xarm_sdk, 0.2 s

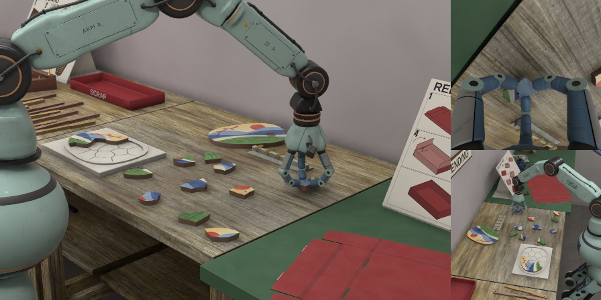R 550 -275 17, 1 0 -100, -37 93 0, 28, tips 0 -24 132, 18 10 132, -19 11 133. Base. Camera -548 -1307 660, 60 72 -35, 77 -64 1
arm.set_servo_cartesian([549.6, -275.4, 17.4, 180.0, 0.5, -158.4])
arm.set_gripper_position(169)
arm.move_thumb(0.0, -23.7, 132.5)
arm.move_index(17.9, 10.0, 132.0)
arm.move_middle(-19.3, 11.2, 132.7)
base.move(0.0, 0.0, 0.0)

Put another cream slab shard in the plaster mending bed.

arm.set_servo_cartesian([544.5, -263.4, 47.0, 179.8, 0.2, -162.9])
arm.set_gripper_position(82)
arm.move_thumb(0.0, -17.5, 128.9)
arm.move_index(9.9, 5.9, 127.3)
arm.move_middle(-9.5, 5.2, 126.3)
